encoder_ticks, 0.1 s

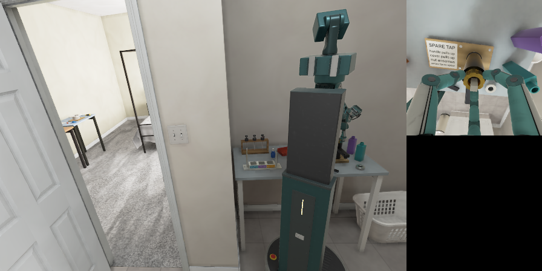R joints 8 47 42 38 -102 73, 593 -4 173, 0 0 -100, 23 -97 0, 39, tips 0 -28 152, 24 14 152, -24 14 152. Torso joints 820. Base. Camera -1124 -257 911, 66 65 -38, 66 -74 -11
2136,2579,2524,2477,886,2876,39,0,-28,152,24,14,152,-24,14,152,820,0,0,2048

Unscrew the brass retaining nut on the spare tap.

2143,2484,2711,2502,992,3153,46,0,-32,152,27,16,152,-27,16,152,820,0,0,2048
